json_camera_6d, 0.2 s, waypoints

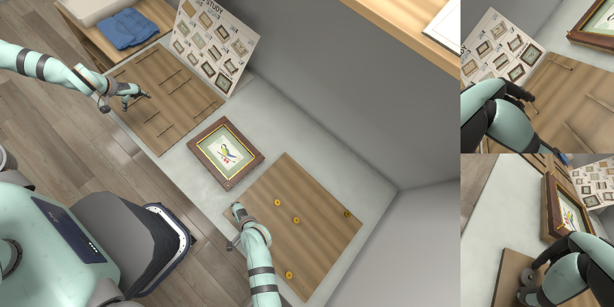R 21 228 825, -8 35 93, -28 -91 32, 18, tips 13 19 105, 13 61 105, 5 37 63. L -344 -188 801, -8 35 93, -79 54 -27, 60, tips 13 10 103, 13 -89 104, 5 -36 62. Base. Camera 871, 8 -35 -93
{"right": {"position": [0.021, 0.228, 0.825], "rotation": [-0.958, 0.230, -0.173, -0.276, -0.907, 0.317], "gripper": 0.018, "thumb": [0.013, 0.019, 0.105], "index": [0.013, 0.061, 0.105], "middle": [0.005, 0.037, 0.063]}, "left": {"position": [-0.344, -0.188, 0.801], "rotation": [0.602, 0.764, -0.233, -0.794, 0.542, -0.275], "gripper": 0.060, "thumb": [0.013, 0.010, 0.103], "index": [0.013, -0.089, 0.104], "middle": [0.005, -0.036, 0.062]}, "base": [0.000, 0.000, 0.000]}

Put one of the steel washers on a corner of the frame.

{"right": {"position": [0.021, 0.229, 0.826], "rotation": [-0.958, 0.230, -0.172, -0.275, -0.908, 0.317], "gripper": 0.012, "thumb": [0.013, 0.022, 0.105], "index": [0.013, 0.058, 0.105], "middle": [0.005, 0.037, 0.063]}, "left": {"position": [-0.343, -0.188, 0.802], "rotation": [0.602, 0.764, -0.233, -0.794, 0.542, -0.276], "gripper": 0.061, "thumb": [0.014, 0.010, 0.104], "index": [0.013, -0.089, 0.103], "middle": [0.005, -0.036, 0.063]}, "base": [0.000, 0.000, 0.000]}
